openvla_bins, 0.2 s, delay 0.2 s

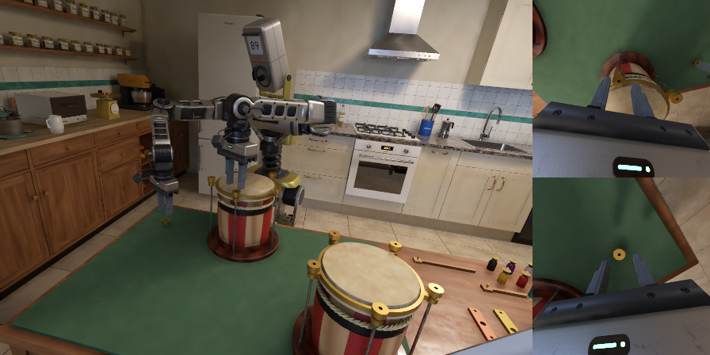R -364 114 1012, -8 93 36, -74 -30 60, 42. L -86 14 786, -8 93 36, -74 -30 60, 36. Base. Camera 572, 8 -93 -36

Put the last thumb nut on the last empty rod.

128 144 133 128 126 127 96 128 131 129 134 60 102 84 128 128 128
